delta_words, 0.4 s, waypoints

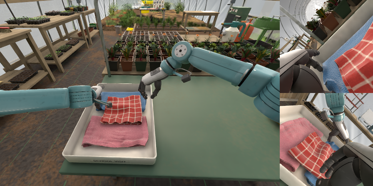R 41 351 397, -4 100 0, -100 -4 4, 13, tips 15 33 124, 21 61 126, 4 61 125. L -201 419 424, -9 97 21, 9 22 -97, 85, tips 14 -20 124, 26 -139 103, 4 -102 126. Base. Head 0 40. Camera 449, 0 64 77, 100 0 0

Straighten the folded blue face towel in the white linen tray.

R right 0 open 1t500501500i500500500m500500500 L left 2 near 1 tipaway 5 ccw 5 tipleft 2 open 1t500501500i500500500m500501500 B500500500
